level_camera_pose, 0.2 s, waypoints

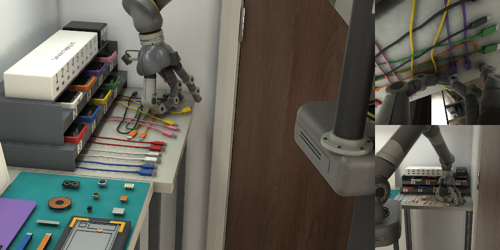R -29 555 1402, 23 97 -3, 54 -10 84, 0, tips 0 -11 158, 30 101 173, 0 7 160, -30 98 175. Base. Camera 1415, 2 39 92, 100 -4 0
R493639601523597497554490584000t500500500i500500500m500500500r500500500 B500500500

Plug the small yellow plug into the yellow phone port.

R493639600523597496553491584001t500515490i500494503m500478484r500497501
